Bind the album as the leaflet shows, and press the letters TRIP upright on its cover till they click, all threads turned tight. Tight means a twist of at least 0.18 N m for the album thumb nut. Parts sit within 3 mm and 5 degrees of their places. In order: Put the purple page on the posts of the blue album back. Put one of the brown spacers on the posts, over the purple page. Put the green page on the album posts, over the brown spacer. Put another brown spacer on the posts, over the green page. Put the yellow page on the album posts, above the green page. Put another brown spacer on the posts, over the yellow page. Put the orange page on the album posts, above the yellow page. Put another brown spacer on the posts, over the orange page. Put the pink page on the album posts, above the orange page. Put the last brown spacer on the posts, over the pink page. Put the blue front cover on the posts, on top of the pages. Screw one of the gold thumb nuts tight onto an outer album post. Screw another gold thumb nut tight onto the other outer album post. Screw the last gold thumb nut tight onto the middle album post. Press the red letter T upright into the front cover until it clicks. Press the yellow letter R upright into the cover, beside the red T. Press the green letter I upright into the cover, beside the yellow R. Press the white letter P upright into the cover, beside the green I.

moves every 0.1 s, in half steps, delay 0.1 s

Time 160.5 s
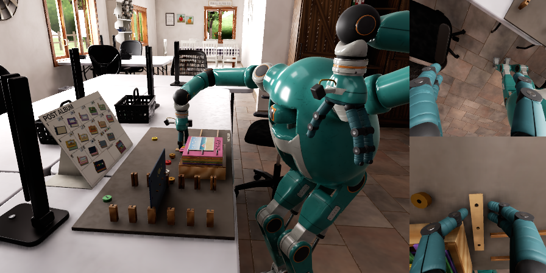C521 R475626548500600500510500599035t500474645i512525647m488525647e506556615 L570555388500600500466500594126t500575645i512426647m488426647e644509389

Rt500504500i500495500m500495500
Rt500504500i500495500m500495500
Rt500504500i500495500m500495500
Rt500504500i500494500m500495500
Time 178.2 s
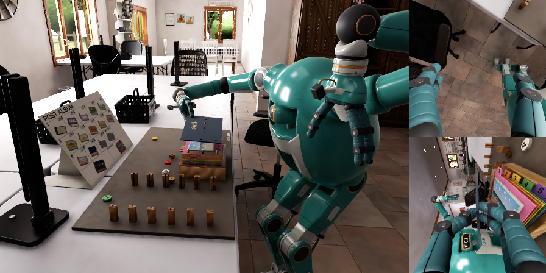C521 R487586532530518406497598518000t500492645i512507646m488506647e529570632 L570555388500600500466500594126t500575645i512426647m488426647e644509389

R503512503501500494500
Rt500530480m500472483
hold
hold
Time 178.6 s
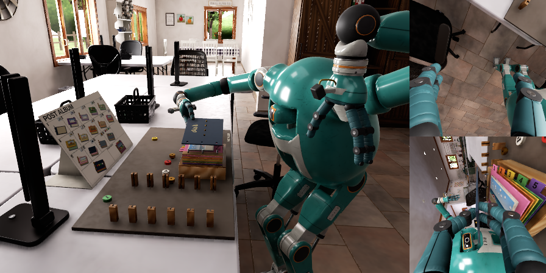C521 R488588532530518406500598519000t500492645i512507646m488506647e529570632 L570555388500600500466500594126t500575645i512426647m488426647e644509389

R500502500
R500506500498500500500
R500512498
R500516498498498500500
R500518498498498500500
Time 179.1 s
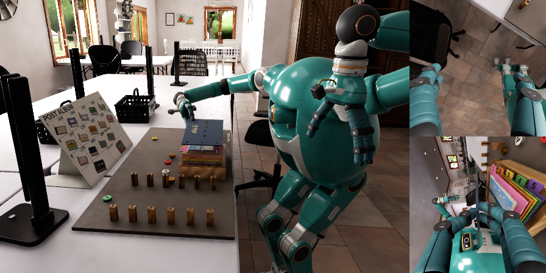C521 R488590532530517406500598518000t500492645i512507646m488506647e529572631 L570555388500600500466500594126t500575645i512426647m488426647e644509389

R500518498
R502516500498500500500
R502516500
R500514500498500500500
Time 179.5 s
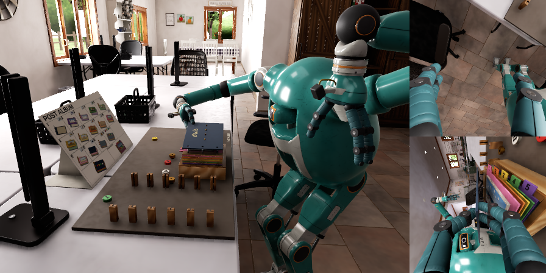C521 R488593532531516406500599517000t500492645i512507646m488506647e530575630 L570555388500600500466500594126t500575645i512426647m488426647e644509389

R500512500
R500510500e498500498
R500508500
R500506500
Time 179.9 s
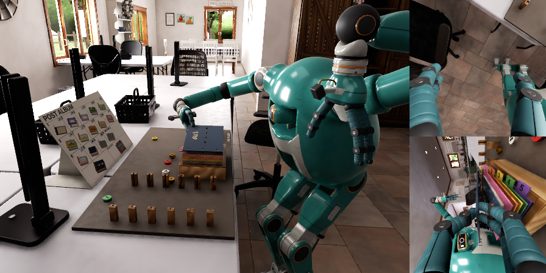C521 R488596532531515406500599516000t500492645i512507646m488506647e530575630 L570555388500600500466500594126t500575645i512426647m488426647e644508389

hold
R500502500
hold
hold
hold
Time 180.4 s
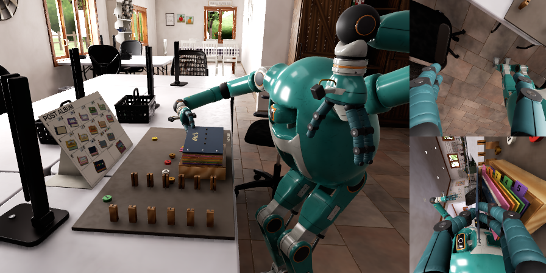C521 R488597532531515406500599516000t500492645i512507646m488506647e530576630 L570555388500600500466500594126t500575645i512426647m488426647e644509389

R500502500
R500504500
R500506500
R500506500
hold
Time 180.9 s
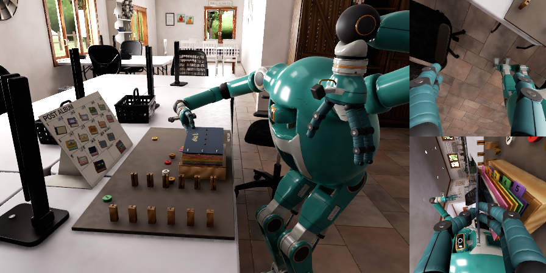C521 R488598532531515406500599516000t500492645i512507646m488506647e530577629 L570555388500600500466500594126t500575645i512426647m488426647e644508389

hold
hold
Rt500516492i500487494m500485493
Rt500501500i500499500m500499500
R500500502t500499500i500501500m500501500
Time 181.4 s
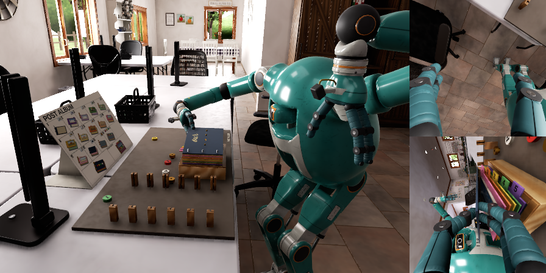C521 R488598532531515406500599516000t500491645i512507646m488507647e530577629 L570555388500600500466500594126t500575645i512426647m488426647e644508389

Rt500498500i500503500m500503500
Rt500497499i500503499m500503499
Rt500492499i500508499m500509499
Rt500484500i500517500m500518499
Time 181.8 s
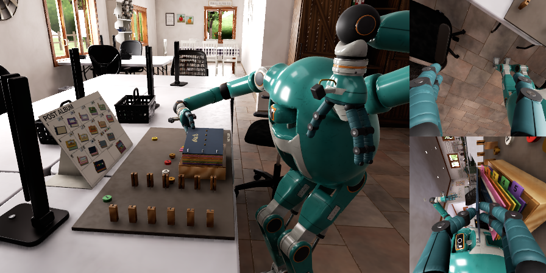C521 R488598532531515406500599516007t500487645i512511646m488511647e530577629 L570555388500600500466500594126t500575645i512426647m488426647e644508389

Rm500516500
Ri500515501m500511500
Rt500496500i500515501
R500506500i500515502m500504501
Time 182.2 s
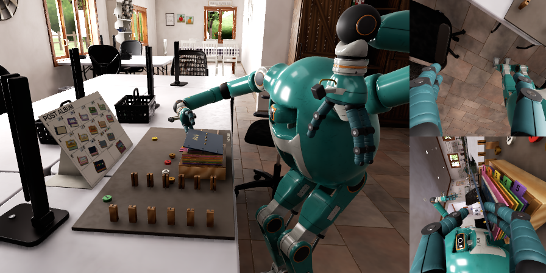C521 R488597532531515406500599516031t500473645i512518645m488525646e530576629 L570555388500600500466500594126t500575645i512426647m488426647e644508389

Ri500516502
R500508502i500517502
R499508506i500518502m500502500
R498510510i500519502
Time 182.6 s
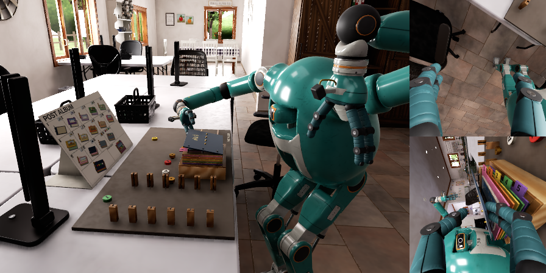C521 R488597532531515406500599516034t500473645i512521645m488527647e530576630 L570556388500600500466500594126t500575645i512426647m488426647e644508389

R497510514i500519502m500500499
R496510518i500520502m500499500
R497510522i500520502
R497506522
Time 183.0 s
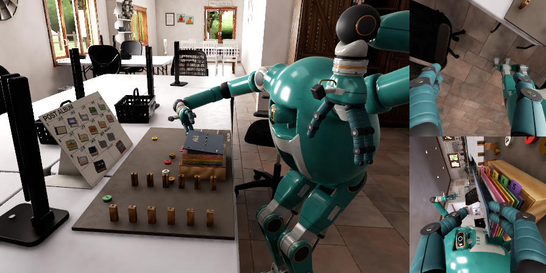C521 R487597536531515406500599516039t500473645i512530647m488528647e531575631 L570555388500600500466500594126t500575645i512426647m488426647e644509389

R495504521m500498500
R495500521i500509501
R494492525i500506500
R493484523504500501500i500496500
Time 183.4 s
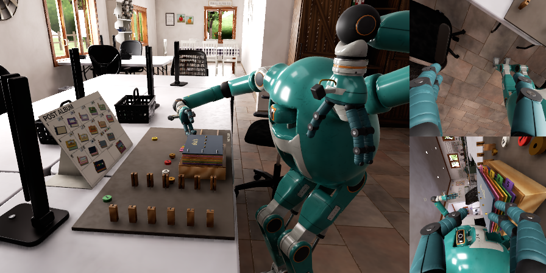C521 R486597541531515406500599516043t500473645i512540648m488526647e532574632 L570555388500600500466500594126t500575645i512426647m488426647e644509389

R492480519509500504500i500489499
R486484507520498511500i500487499
R480494496533498518500
R475504482542496522500
